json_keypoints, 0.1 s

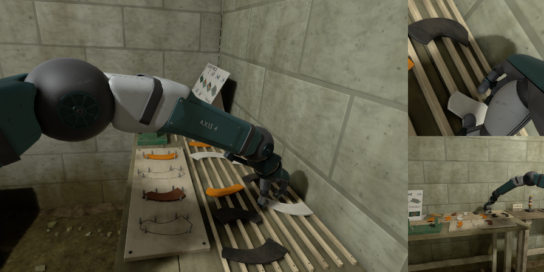R 378 -707 11, -4 -3 -100, 45 -89 1, 22, tips 17 22 107, 17 74 108, 6 43 74. Base. Camera -124 -395 425, 90 -20 -38, -20 -98 5
{"arm": {"points": [382.3, -703.9, 130.9, 368.2, -688.7, 10.8, 387.1, -726.0, 11.2], "thumb": [16.6, 21.9, 107.4], "index": [16.5, 73.8, 107.8], "middle": [6.4, 43.5, 74.2]}, "base": [0.0, 0.0, 0.000]}

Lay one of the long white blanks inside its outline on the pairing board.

{"arm": {"points": [382.1, -703.2, 136.6, 364.3, -685.5, 16.3, 388.8, -732.0, 17.3], "thumb": [14.6, 11.9, 107.4], "index": [16.5, 76.8, 107.8], "middle": [6.4, 43.0, 74.4]}}
